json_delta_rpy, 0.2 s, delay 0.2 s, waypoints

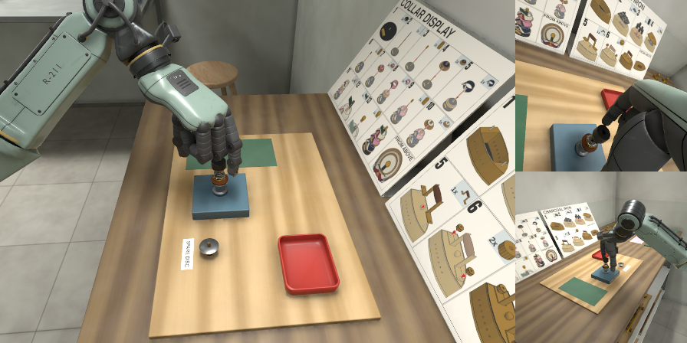R 754 140 100, 3 -4 -100, 66 -75 6, 58, tips 19 3 149, 19 108 150, 8 52 90, -13 48 80. Camera 685 -341 480, 24 72 -65, 96 -30 3

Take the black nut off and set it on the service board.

{"arm": {"position": {"x": 6.0, "y": -8.9, "z": -5.9}, "rotation": {"roll": 0.0, "pitch": -0.1, "yaw": 0.0}, "grip": 0.30, "thumb": {"thumb_x": 1.8, "thumb_y": 16.5, "thumb_z": -15.4}, "index": {"index_x": 1.6, "index_y": -16.8, "index_z": -16.8}, "middle": {"middle_x": 0.0, "middle_y": 0.0, "middle_z": 0.1}, "ring": {"ring_x": 0.0, "ring_y": 0.0, "ring_z": 0.1}}}
